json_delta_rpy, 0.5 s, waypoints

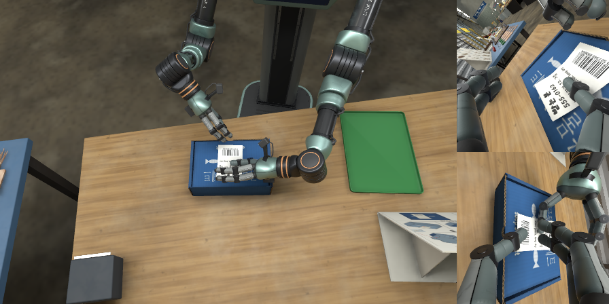R 561 -131 145, 40 67 -63, 75 16 64, 14, tips 0 -16 145, 12 15 146, -12 15 147. L 662 -103 127, 5 -95 -32, -68 21 -70, 88, tips 0 52 145, 12 -53 146, -12 -53 147. Base. Camera 987 6 922, -42 -13 -90, -20 98 -5

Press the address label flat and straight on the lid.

{"right": {"position": {"x": 27.8, "y": -0.2, "z": 2.6}, "rotation": {"roll": -9.2, "pitch": -9.4, "yaw": 10.5}, "thumb": {"thumb_x": 0.0, "thumb_y": -0.4, "thumb_z": 0.0}, "index": {"index_x": 0.0, "index_y": -0.8, "index_z": -0.2}, "middle": {"middle_x": 0.0, "middle_y": -0.3, "middle_z": 0.0}}, "left": {"position": {"x": -0.9, "y": 4.0, "z": -24.7}, "rotation": {"roll": 1.2, "pitch": -1.6, "yaw": 0.0}, "grip": 0.97, "thumb": {"thumb_x": 0.0, "thumb_y": 37.0, "thumb_z": -10.3}, "index": {"index_x": 0.0, "index_y": 0.3, "index_z": -0.3}, "middle": {"middle_x": 0.0, "middle_y": 0.3, "middle_z": -0.2}}, "base": {"forward": -0.4, "left": 0.4, "turn_left": 0.0}}
